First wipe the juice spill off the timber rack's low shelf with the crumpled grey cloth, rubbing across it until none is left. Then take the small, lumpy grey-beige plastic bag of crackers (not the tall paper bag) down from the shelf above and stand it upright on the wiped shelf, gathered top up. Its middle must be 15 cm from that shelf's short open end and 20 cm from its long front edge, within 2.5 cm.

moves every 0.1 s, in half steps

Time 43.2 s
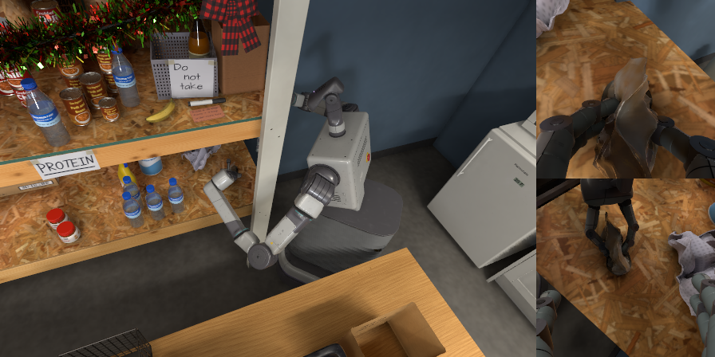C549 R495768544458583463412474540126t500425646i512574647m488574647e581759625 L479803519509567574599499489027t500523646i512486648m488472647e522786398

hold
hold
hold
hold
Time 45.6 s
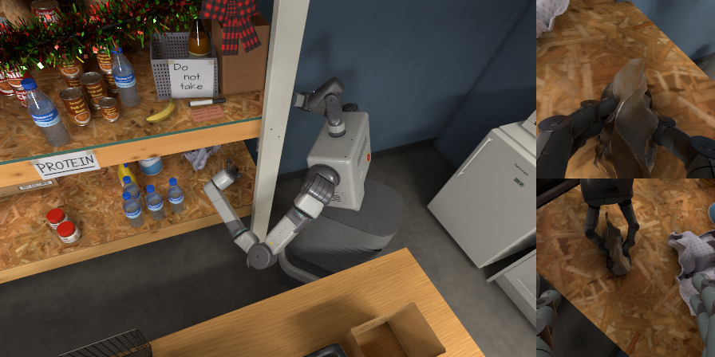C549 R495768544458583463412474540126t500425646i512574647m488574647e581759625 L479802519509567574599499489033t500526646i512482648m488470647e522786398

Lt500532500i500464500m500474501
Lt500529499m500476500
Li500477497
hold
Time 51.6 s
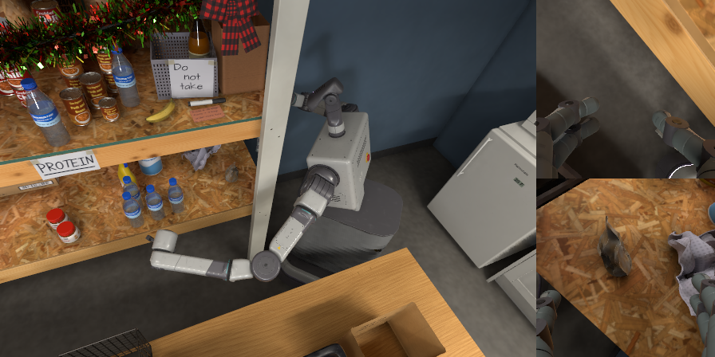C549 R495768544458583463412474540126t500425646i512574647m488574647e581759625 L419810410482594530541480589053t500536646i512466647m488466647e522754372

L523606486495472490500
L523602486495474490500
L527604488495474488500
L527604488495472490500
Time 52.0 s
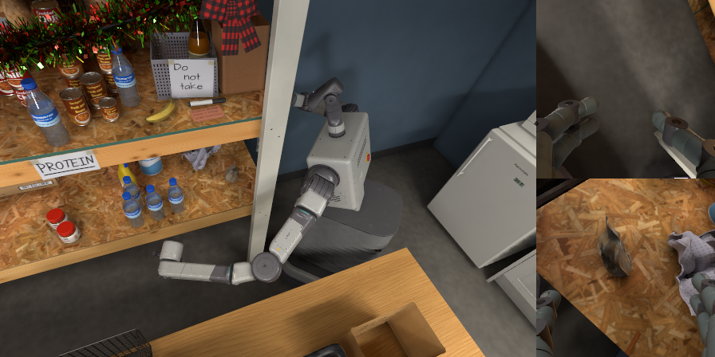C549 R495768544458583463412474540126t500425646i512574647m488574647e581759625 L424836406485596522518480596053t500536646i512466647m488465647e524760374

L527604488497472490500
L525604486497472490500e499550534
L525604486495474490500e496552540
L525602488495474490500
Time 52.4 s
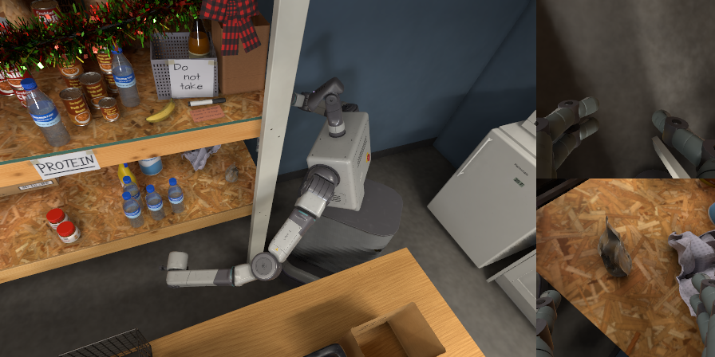C549 R495768544458583463412474540126t500425646i512574647m488574647e581759625 L429859403489598517497482598053t500536646i512466647m488465647e524769379

L525602488495474490500
L525602488497472490500
L525598486497474490500
L523592488495476490500
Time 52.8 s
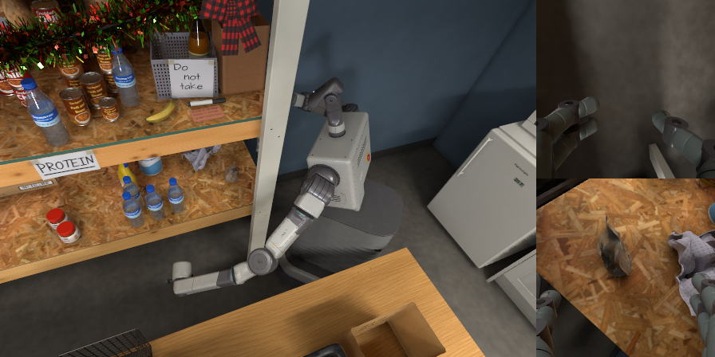C549 R495768544458583463412474540126t500425646i512574647m488574647e581759625 L434881400494599514477485596053t500536646i512466647m488465647e522778388

L519572492497480494500
L515550493496486496500
L509524495
hold
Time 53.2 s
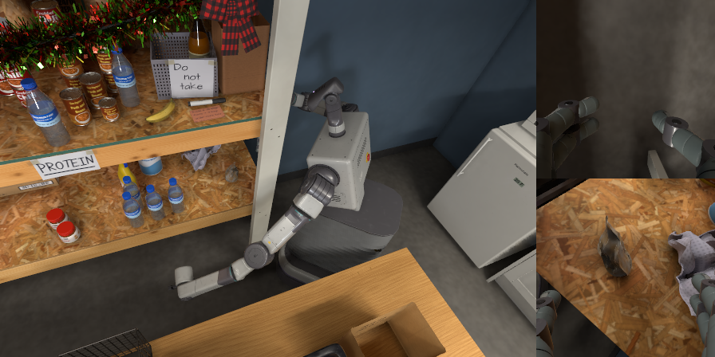C549 R495768544458583463412474540126t500425646i512574647m488574647e581759625 L436891399497599512469488594053t500536646i512466647m488465647e518782397

L502496500
hold
L502496500500498500500
L502494502
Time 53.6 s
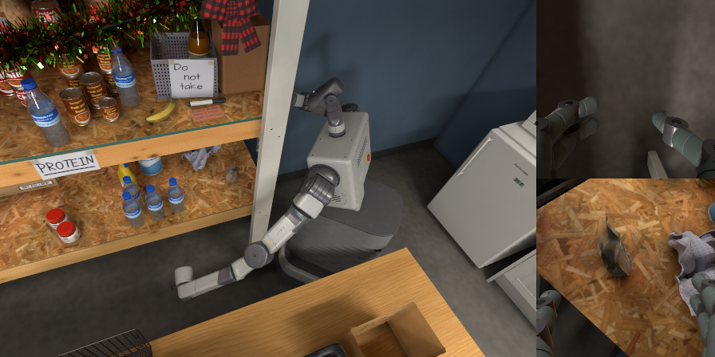C549 R495768544458583463412474540126t500425646i512574647m488574647e581759625 L436891399497599511468488594053t500536646i512466647m488465647e518782397

L504494504502496500500
L503496506502492500500
L503498510504486498500
L505500516504480498500
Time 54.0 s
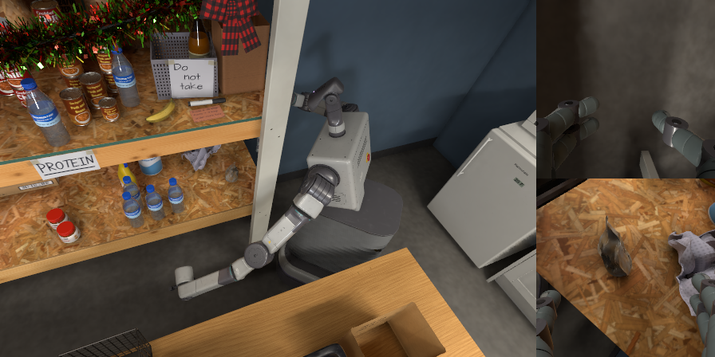C549 R495768544458583463412474540126t500425646i512574647m488574647e581759625 L436891401497599513463487592053t500536646i512466647m488465647e518782398

L504500518506476499500
L506502523508472497500e495500508
L506504525508466497500e493500509
L506504525509462495500e495502510
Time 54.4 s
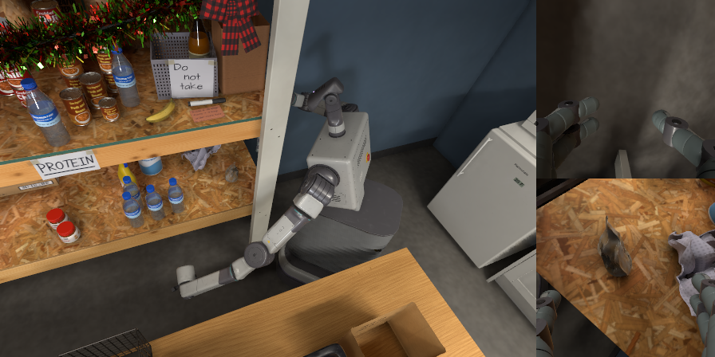C549 R495768544458583463412474540126t500425646i512574647m488574647e581759625 L437893406495598518442483580053t500536646i512466647m488465647e518783398

L509504531513458493500e497504512
L509506531513452491500e497504512
L509506531513448491500e497504512
L511508531513444489500e499504512
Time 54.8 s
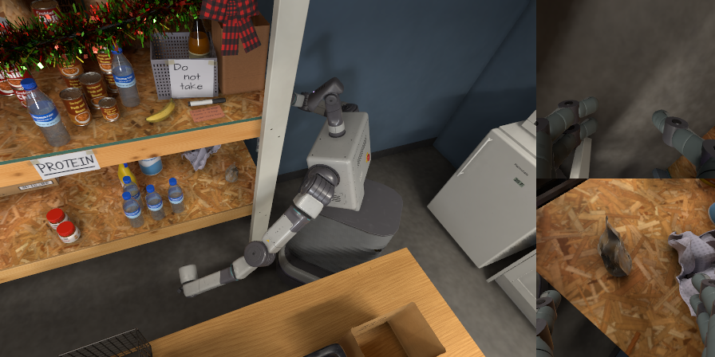C549 R495768544458583463412474540126t500425646i512574647m488574647e581759625 L438895412494597525417481553053t500536646i512466647m488465647e519783398

L513508531515440485500e499506512
L515510531516436483500e499508512
L515512529516432481500e499506510
L517512530516428479500e501506510
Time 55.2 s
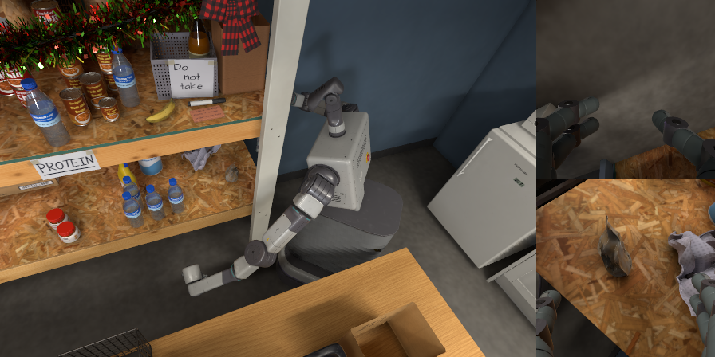C549 R495768544458583463412474540126t500425646i512574647m488574647e581759625 L441899419493594532401490507053t500536646i512466647m488465647e519784399

L518512524516426477500e501508510
L520514522516422473500e501510512
L520516518517418471500e501510512
L521518516517416469500e501510510
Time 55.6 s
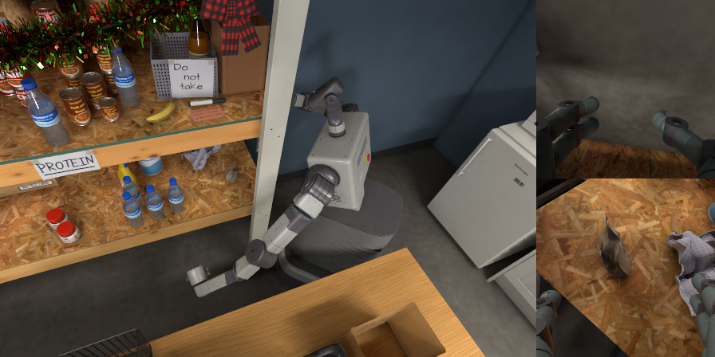C549 R495768544458583463412474540126t500425646i512574647m488574647e581759625 L444903423490592539413511452053t500536646i512466647m488465647e520785399

L521518508515416467500e501508508
L522520502513416467500e503510508
L522520498513412465500e503508508
L525522494513412465500e505508509
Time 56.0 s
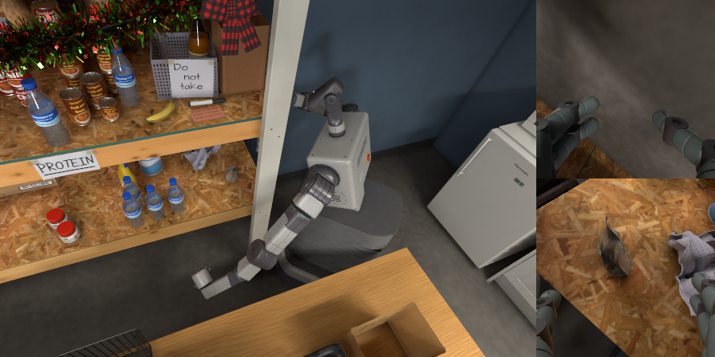C549 R495768544458583463412474540126t500425646i512574647m488574647e581759625 L449908423488590541462534414053t500536646i512466647m488465647e521786399

L523522488513410463500e505508509
L526524484511412465500e505510509
L524524478511410465500e505508507
L524522474509412467500e505508507
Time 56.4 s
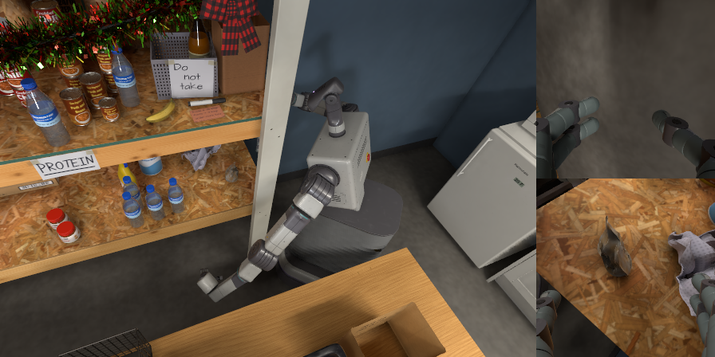C549 R495768544458583463412474540126t500425646i512574647m488574647e581759625 L453914420485590540529543415053t500536646i512466647m488465647e523787399

L525522468509412467500e505508507
L527522464507414468500e506508505
L526522460507416470500e506508505
L526520458504420472500e504506504
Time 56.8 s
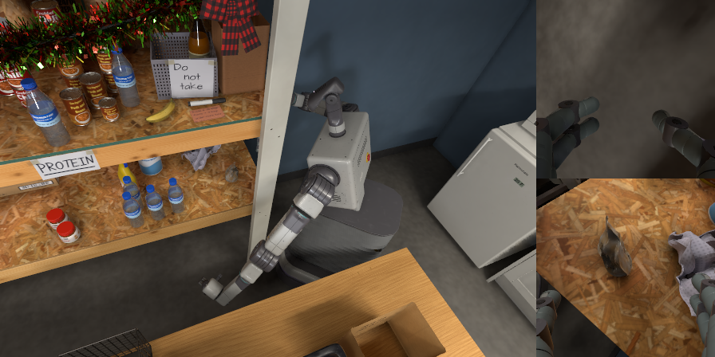C549 R495768544458583463412474540126t500425646i512574647m488574647e581759625 L458919412482592535581534452053t500536646i512466647m488465647e524788399

L526520456504420472500e504506504
L524516454504422476500e504506502
L524516454504426478500e506506503
L524512452502430480500e504504502
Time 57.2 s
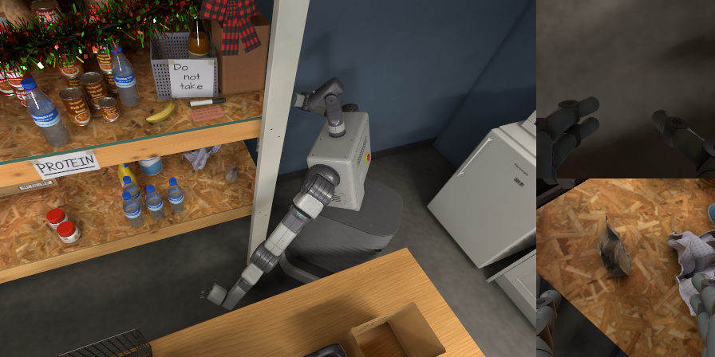C549 R495768544458583463412474540126t500425646i512574647m488574647e581759625 L463924402481594528598518504053t500536646i512466647m488465647e525788398

L524512454501436484500e504504502
L520508458499440486500e504502502
L522508460499444488500e504504504
L519504464499450490500
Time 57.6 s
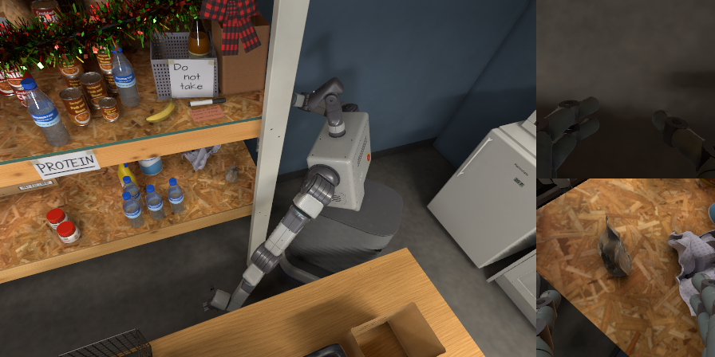C549 R495768544458583463412474540126t500425646i512574647m488574647e581759625 L466926394480596521591510540053t500536646i512466647m488465647e526788398

L519502466501456492500
L515502469501462494500
L515502471499466494500
L510498479498472496500
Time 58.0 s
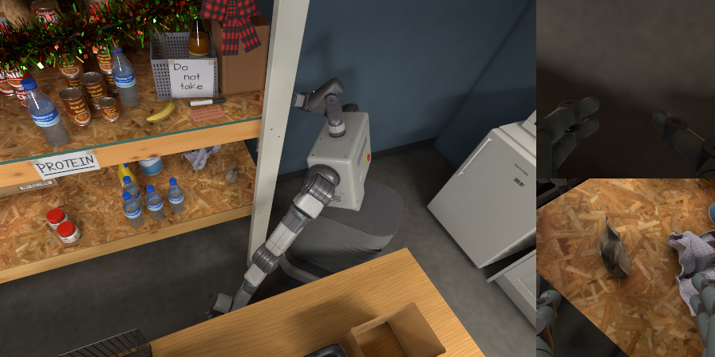C549 R495768544458583463412474540126t500425646i512574647m488574647e581759625 L469928387480597516576505565053t500536646i512466647m488465647e527789398

L510496483498478496500
L509496489500486498500
L505496494500492500500
L504496498
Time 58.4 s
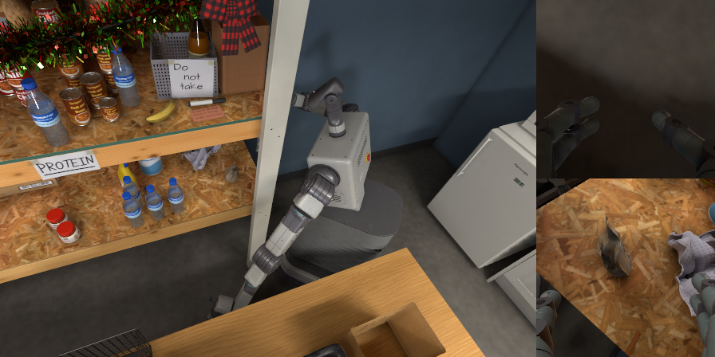C549 R495768544458583463412474540126t500425646i512574647m488574647e581759625 L470928384480597513567504574053t500536646i512466647m488465647e527789397

hold
hold
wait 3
L502492502
L502490502
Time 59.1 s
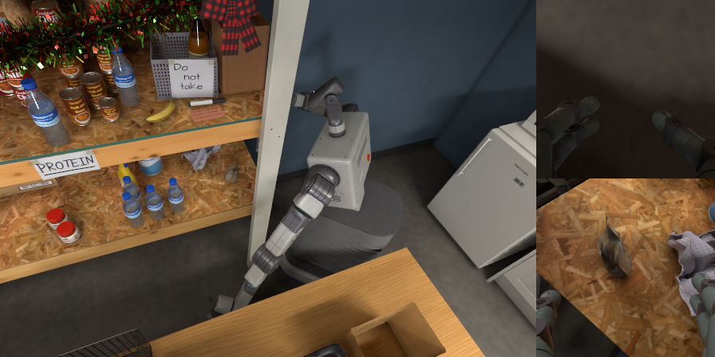C549 R495768544458583463412474540126t500425646i512574647m488574647e581759625 L470928384480597513568504574053t500536646i512466647m488465647e527789397

hold
L502494500
hold
L506496503
